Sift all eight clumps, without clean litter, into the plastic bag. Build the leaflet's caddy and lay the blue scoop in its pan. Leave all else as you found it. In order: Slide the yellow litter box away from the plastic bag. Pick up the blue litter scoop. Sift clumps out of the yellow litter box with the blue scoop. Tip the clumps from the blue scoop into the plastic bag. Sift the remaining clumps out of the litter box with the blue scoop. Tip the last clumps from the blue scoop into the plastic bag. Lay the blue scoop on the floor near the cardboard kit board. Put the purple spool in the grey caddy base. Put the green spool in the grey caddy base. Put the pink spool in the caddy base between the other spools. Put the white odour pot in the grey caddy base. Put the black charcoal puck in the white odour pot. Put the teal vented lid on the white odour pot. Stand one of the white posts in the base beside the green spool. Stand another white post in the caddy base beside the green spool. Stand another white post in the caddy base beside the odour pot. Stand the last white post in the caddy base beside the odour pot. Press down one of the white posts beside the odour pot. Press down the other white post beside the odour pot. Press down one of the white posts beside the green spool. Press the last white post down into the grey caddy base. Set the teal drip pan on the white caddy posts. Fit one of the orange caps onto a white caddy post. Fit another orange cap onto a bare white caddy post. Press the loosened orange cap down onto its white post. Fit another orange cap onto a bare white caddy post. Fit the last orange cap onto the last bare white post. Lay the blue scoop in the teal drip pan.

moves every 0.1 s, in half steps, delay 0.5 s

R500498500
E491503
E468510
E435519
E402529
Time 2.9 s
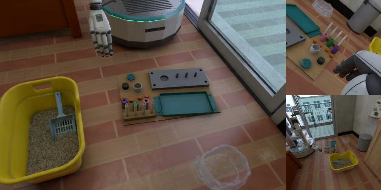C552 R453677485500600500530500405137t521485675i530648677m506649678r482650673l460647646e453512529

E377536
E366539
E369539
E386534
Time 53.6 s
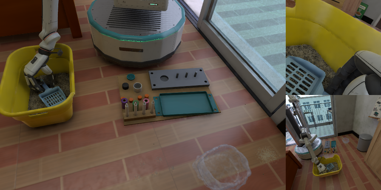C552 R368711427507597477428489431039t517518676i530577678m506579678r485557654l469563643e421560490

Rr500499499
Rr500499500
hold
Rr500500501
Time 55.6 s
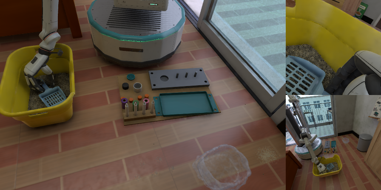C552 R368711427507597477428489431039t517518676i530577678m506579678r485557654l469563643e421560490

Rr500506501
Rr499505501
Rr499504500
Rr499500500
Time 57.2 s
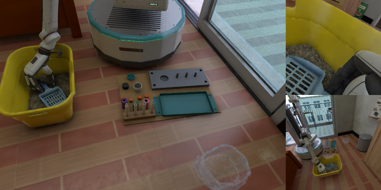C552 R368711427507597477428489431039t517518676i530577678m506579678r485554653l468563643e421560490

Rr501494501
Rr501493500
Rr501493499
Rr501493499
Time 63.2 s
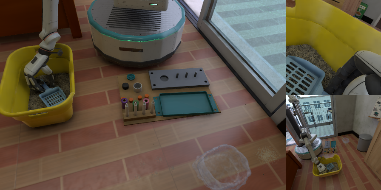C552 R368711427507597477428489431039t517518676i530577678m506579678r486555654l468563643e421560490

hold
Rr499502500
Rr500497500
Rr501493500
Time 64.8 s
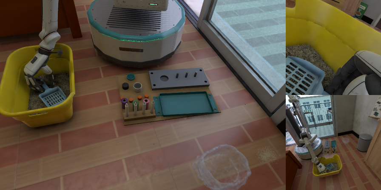C552 R368711427507597477428489431039t517518676i530577678m506579678r485558654l467563643e421559490

Rt501520501
Rt502523500
Rt503525498r499502502
Rt504526496r499503503
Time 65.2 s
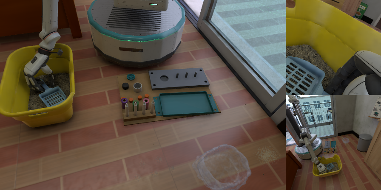C552 R368711427507597477428489431039t517518676i530577678m506579678r485557654l468563643e421559490

Rt505528494i500497499
Rt505530492i500492497m500498499
Rt504527492i499487496m500494498r500500501
Rt503524492i499485495m501490495r501499499
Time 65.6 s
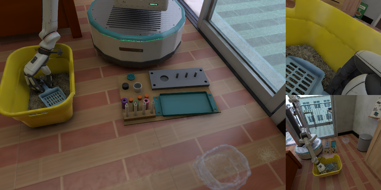C552 R368710427507597477428489431021t518537677i530578678m506579678r485559656l469563643e421559490

Rm501486493r501498498
Rm501486493r501497497
Rr499500500
Rr500501501
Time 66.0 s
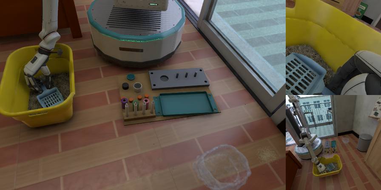C552 R368710427507597477428489431017t521547677i531585680m505584680r484561658l469563643e421559490

hold
Rr500501501
R501492502
R504474505499504503500r499502502
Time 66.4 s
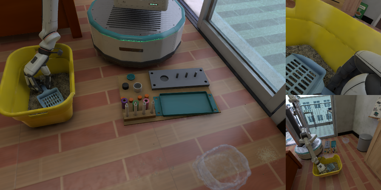C552 R368710427507597477428489431016t521546677i531584680m506582679r486558656l469563643e421559490

R505454507500508504500
R504440511509514507500
R502436516519518510500
R501444515524518508500
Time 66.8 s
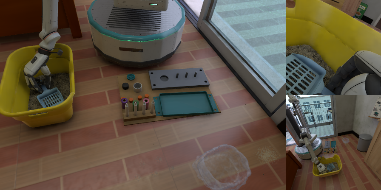C552 R368710427507597477428489431016t521546677i531584680m506582679r485559657l469563643e421559490

R500452513526518505500
R500458511522516507500
R500460506519514510500
R502466506518514508500
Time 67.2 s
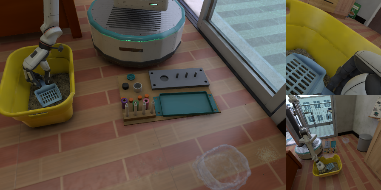C552 R368700429501598480423488437016t521546677i531584680m506582679r485560657l469563643e423550489

R506472504515512507500
R508484504510508505500
R505492502
hold
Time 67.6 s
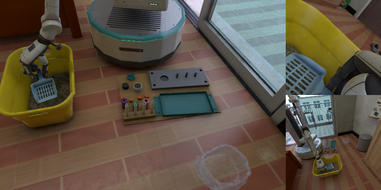C552 R367691433494600496416492446016t521546677i531584680m506582679r485560657l469563643e431537485

hold
R500498500
hold
hold
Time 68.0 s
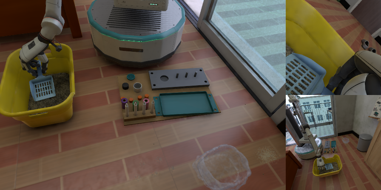C552 R368686434489599505412493452016t521546677i531584680m506582679r485560657l469563643e436532482

hold
hold
hold
hold
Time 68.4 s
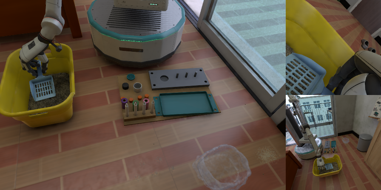C552 R368686434489599505412493452016t521546677i531584680m506582679r485560657l469563643e437532482

hold
hold
hold
hold
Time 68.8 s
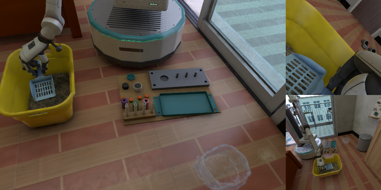C552 R368686434489599505413493452016t521546677i531584680m506582679r485560657l469563643e437532482

hold
hold
hold
hold
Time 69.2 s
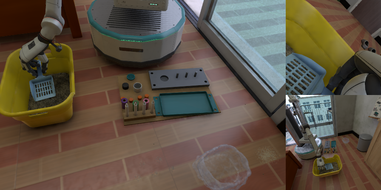C552 R368686434489599505412493452016t521546677i531584680m506582679r485560657l469563643e437532482

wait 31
R498488507507502502500
R497476514517506504500
R496462518523506511500
R498456522528506513500
R498452524533506515500
R498452524537508514500
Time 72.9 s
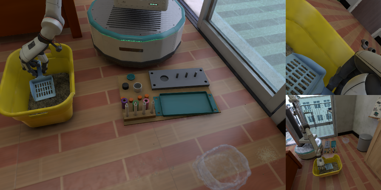C552 R368686435489599507412494453016t521546677i531584680m506582679r485560657l469563643e437531482

R497454520539508513500
R497456516538508511500
R497462514540508511500
R495468515540508511500
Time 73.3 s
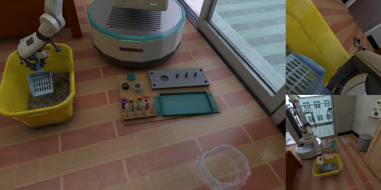C552 R367677440481595526410494456016t521546677i531584680m506582679r485560657l469563643e442527480

R492478514540506509500
R489486515540504509500
R487494516540502509500
R483500517540500509500
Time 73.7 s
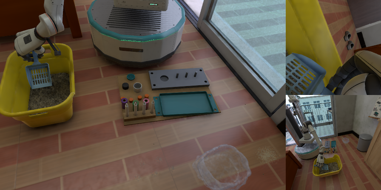C552 R365667445476582552408498460016t521546677i531584680m506582679r485560657l469563643e447527475

R483506517538498509500
R482512515538498511500
R482520515537498512500
R484528515533498509500
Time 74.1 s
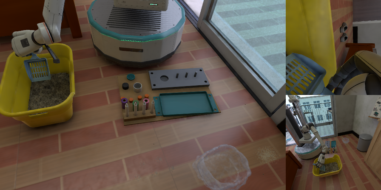C552 R363663450474562574407503464016t521546677i531584680m506582679r485560657l469563643e448537469

R490542512524500506500
R496554506514500503500
R499560503505498502500
R500554500
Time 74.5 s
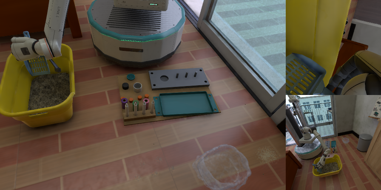C552 R359665454470538588407506465016t521546677i531584680m506582679r485560657l469563643e446553465

R501532497491498499500r500499499
R502510495483500496500
R500498494479500495500r501498498
R502500495482500496500
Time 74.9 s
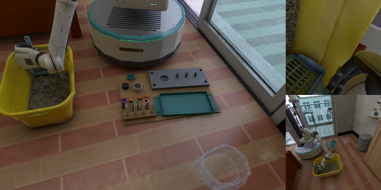C552 R357675456469525592406508466016t521546677i531584680m506582679r484560658l469563643e446571463

R504500494482500496500t504526492r500500501
R504502492479500495500i499488496r500503504
R503504490479500495500m501489495r499505506
R505506490479500495500
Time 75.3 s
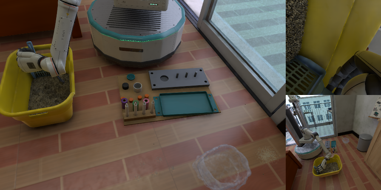C552 R357680455469532590406507465016t520545677i531583680m506581678r485559656l468563643e445573464

R507508489479500495500
R505508490479500495500
R505508490479502495500
R504508488479502495500
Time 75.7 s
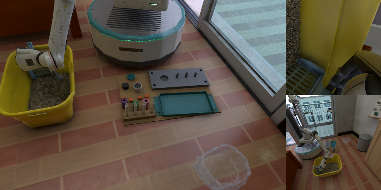C552 R357680453470545584407505464016t520544677i531583679m506581678r485557655l469563643e444563465

R503508486481500494500r500501499
R506510487481500494500r500501498
R505510485479500495500r500501498
R506512487481500494500
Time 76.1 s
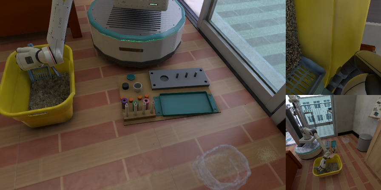C552 R358682451472557577407503464016t520544677i531583679m506581678r485559658l469563643e444558466

R503512486481500494500r500500501
R503512486481500494500
R504512488482500496500
R503514490482500496500
